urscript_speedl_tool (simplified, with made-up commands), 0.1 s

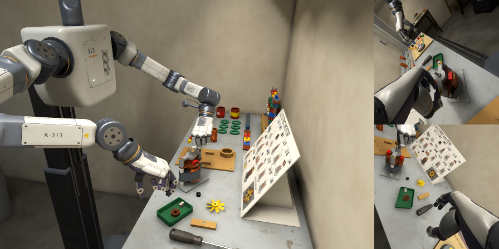R -93 449 580, -3 100 -2, 96 3 28, 54, tips 15 12 124, 24 82 126, 6 81 126, -10 40 66, -21 39 59. L 46 508 923, 6 100 -2, 39 0 92, 1, tips 17 -35 106, 19 -56 108, 7 -45 63, -10 -43 56, -22 -42 51. Base. Camera 644, 0 39 92, 100 1 0

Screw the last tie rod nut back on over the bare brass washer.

right: speedl(in_tool([0.000, 0.000, 0.000, 0.00, 0.00, 0.00]), a=5)
right: rq_move(111)
right: set_thumb([0.000, 0.000, 0.000])
right: set_index([0.000, 0.000, 0.000])
right: set_middle([0.000, 0.000, 0.000])
right: set_ring([0.000, 0.000, 0.000])
right: set_little([0.000, 0.000, 0.000])
left: speedl(in_tool([0.008, 0.005, 0.001, -0.12, 0.00, -1.80]), a=5)
left: rq_move(255)
left: set_thumb([-0.002, 0.040, 0.010])
left: set_index([0.001, -0.038, 0.008])
left: set_middle([0.000, 0.017, 0.008])
left: set_ring([0.000, 0.000, 0.000])
left: set_little([-0.001, 0.000, 0.018])
set_base([0.000, 0.000, 0.00])
